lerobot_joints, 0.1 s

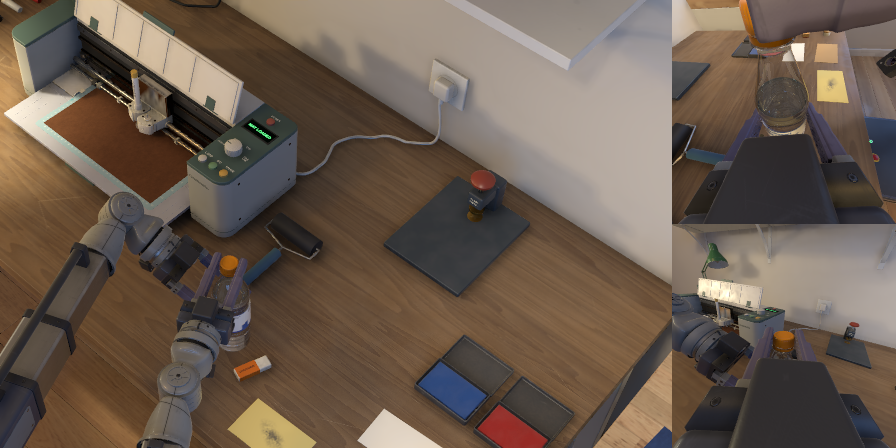R joints -33 39 39 90 7 -90, 663 201 215, 89 45 0, 45 -89 0, 31. L joints 22 91 118 61 -97 -94, 664 198 100, 21 -85 -48, -97 -24 0, 59. Torso joints 476. Camera -88 -584 1643, 50 39 -77, 65 -76 5
{"right_j1.pos": -33.4, "right_j2.pos": 39.2, "right_j3.pos": 39.2, "right_j4.pos": 90.0, "right_j5.pos": 6.6, "right_j6.pos": -90.1, "right_grip.pos": 39, "left_j1.pos": 22.2, "left_j2.pos": 91.4, "left_j3.pos": 117.7, "left_j4.pos": 61.0, "left_j5.pos": -97.5, "left_j6.pos": -93.9, "left_grip.pos": 74, "t1.pos": 475.7}

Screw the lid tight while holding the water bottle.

{"right_j1.pos": -36.9, "right_j2.pos": 43.2, "right_j3.pos": 43.2, "right_j4.pos": 90.2, "right_j5.pos": 17.7, "right_j6.pos": -90.2, "right_grip.pos": 26, "left_j1.pos": 22.2, "left_j2.pos": 89.4, "left_j3.pos": 115.6, "left_j4.pos": 60.8, "left_j5.pos": -96.4, "left_j6.pos": -93.7, "left_grip.pos": 63, "t1.pos": 475.9}
